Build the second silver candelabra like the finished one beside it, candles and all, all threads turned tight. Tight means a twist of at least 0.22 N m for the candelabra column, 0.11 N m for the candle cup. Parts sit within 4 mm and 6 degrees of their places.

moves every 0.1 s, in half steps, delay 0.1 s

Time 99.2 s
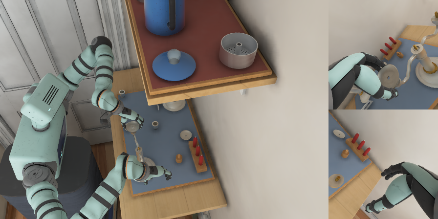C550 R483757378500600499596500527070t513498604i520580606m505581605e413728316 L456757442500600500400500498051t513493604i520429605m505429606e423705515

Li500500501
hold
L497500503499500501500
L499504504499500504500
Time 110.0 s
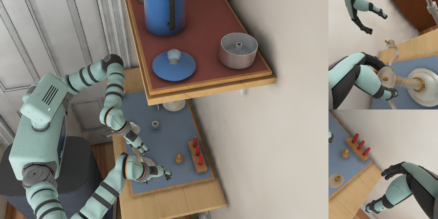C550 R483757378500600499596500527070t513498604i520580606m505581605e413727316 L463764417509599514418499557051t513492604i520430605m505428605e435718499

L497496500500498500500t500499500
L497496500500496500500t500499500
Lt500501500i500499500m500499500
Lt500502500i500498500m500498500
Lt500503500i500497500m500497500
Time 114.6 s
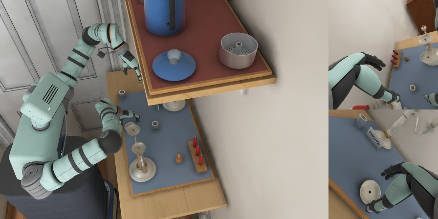C550 R446801479500600500596500528070t513498604i520580606m505581605e439730404 L460717478499600500415500553068t513501604i520421605m505421605e406712543

R497526497503500497500
R498528496
R497524497
R497520497
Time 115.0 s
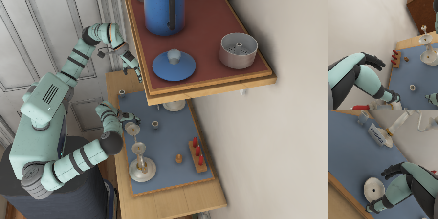C550 R446807479501600501596499528070t513498604i520580606m505581605e440734405 L460717478499600500415500553068t513501604i520421605m505421605e406712543

R499514499
R499506499
hold
hold
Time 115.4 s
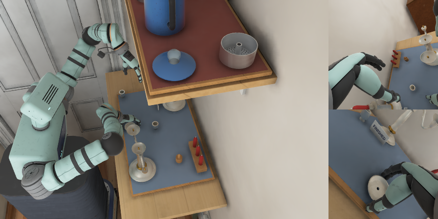C550 R446810479501600501596499528070t513498604i520580606m505581605e440736406 L460717478499600500415500553068t513501604i520421605m505421605e406712543

Rt500503500i500498500m500497500
Rt500505500i500496500m500495500
Rt500505500i500496500m500495500
Rt500505500i500496500m500495500
Rt500505500i500496500m500495500
Ri500496500
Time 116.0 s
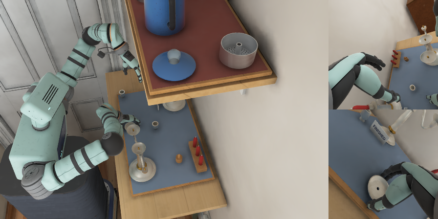C550 R446810479501600501596499528059t513504604i520576606m505575605e440736405 L460717478499600500415500553068t513501604i520421605m505421605e406712543

Ri500499500m500499500
Rt500503500m500499500
Ri500499500m500498500
Rt500503500
hold
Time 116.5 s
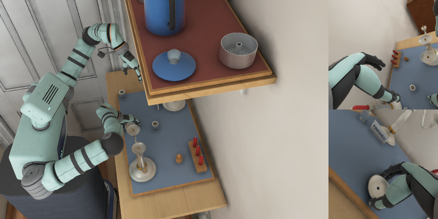C550 R446810479501600501596499528053t513507604i520573605m505572605e440736405 L460717478499600500415500553068t513501604i520421605m505421605e406712543

Rt500503500
R497492497
R497472497500502500500
R497450497500506500500
R498426496500510500500
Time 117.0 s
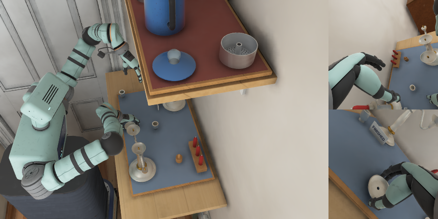C550 R446806479501600501596499526053t513507604i520573605m505572605e439732405 L460717478499600500415500553068t513501604i520421605m505421605e406712543

R500408494500512500500
R501400487500514500500
R502396483500514500500
R504396476500516500500
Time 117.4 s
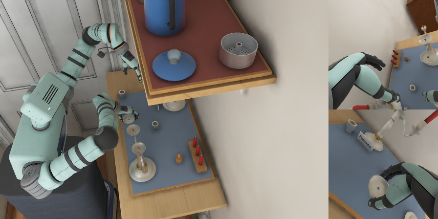C550 R446786477501600501599499517053t513507604i520573605m505572605e435718402 L460717478499600500415500553068t513501604i520421605m505421605e406712543

R506398467500516500500
R510402457500516500500
R513408449500516500500
R515418437500516500500
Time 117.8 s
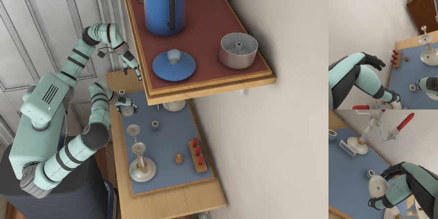C550 R448764470501600501600499505053t513507604i520573605m505572605e429704393 L460717478499600500415500553068t513501604i520421605m505421605e406712543

R519430425497516500500
R523444415497516500500
R526454409500516500500e495488424
R527468402500516500500e498498418
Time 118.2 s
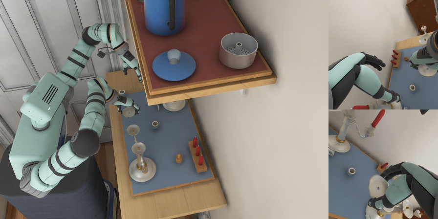C550 R453750453501600501600499493053t513507604i520573605m505572605e426698377 L460717478499600500415500553068t513501604i520421605m505421605e406712543

R528480397499516501500
R528492397497516500500
R526500397497516500500
R526506397499516501500
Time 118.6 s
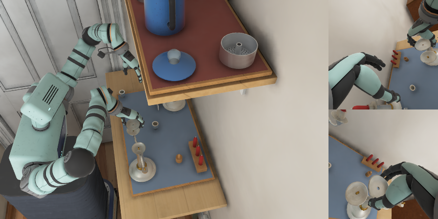C550 R460747431501600501598499481053t513507604i520573605m505572605e424698358 L460717478499600500415500553068t513501604i520421605m505421605e406712543

R528510397499516501500
R528516397497516500500
R527520402499516499500
R523522409500514500500
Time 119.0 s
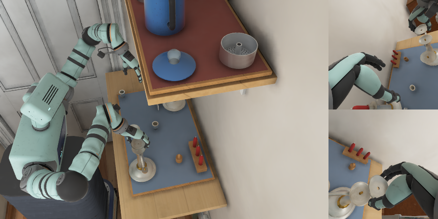C550 R466750409500600501595500469053t513507604i520573605m505572605e420703342 L460717478499600500415500553068t513501604i520421605m505421605e406712543

R521524420499514501500
R513526446497510500500
R505524474
R501512493500502500500
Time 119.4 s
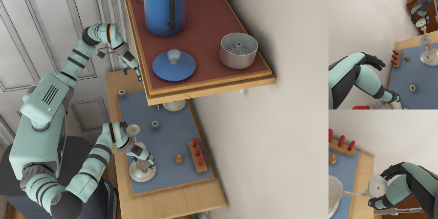C550 R470756394500600501592500462053t513507604i520573605m505572605e418708333 L460717478499600500415500553068t513501604i520421605m505421605e406712543

hold
R497498500
hold
hold
hold
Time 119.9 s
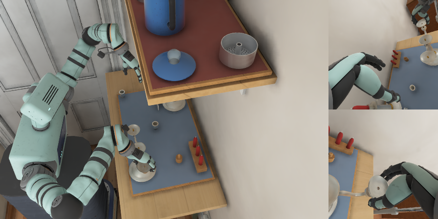C550 R470757393500600501592500461053t513507604i520573605m505572605e418709333 L460717478499600500415500553068t513501604i520421605m505421605e406712543

R496496502
hold
hold
hold
R499502501500500497500e510510501
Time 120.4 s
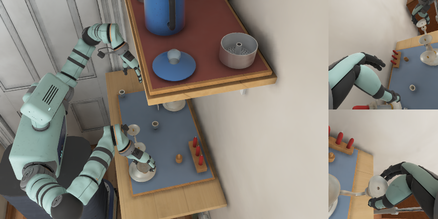C550 R470757393500600501592500461053t513507604i520573605m505572605e418709333 L460717478499600500415500553068t513501604i520421605m505421605e406712543

R497506503498500496500
R496508502
R497510500
R497514500
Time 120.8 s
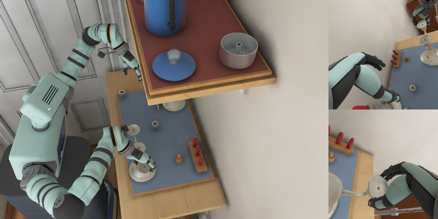C550 R470760394502600500592498461053t513507604i520573605m505572605e420710333 L460717478499600500415500553068t513501604i520421605m505421605e406712543

R497516500
R499514499
R499512499
hold
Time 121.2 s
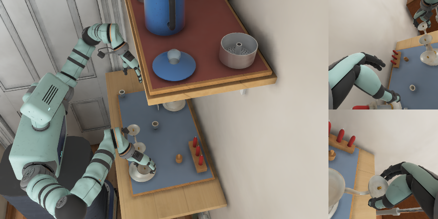C550 R470764394502600500592498461053t513507604i520573605m505572605e421711333 L460717478499600500415500553068t513501604i520421605m505421605e406712543

hold
hold
R496498499500498500500t500501500
R497498500500496500500t500499500i499500500m500499500
Ri500501500m500501500
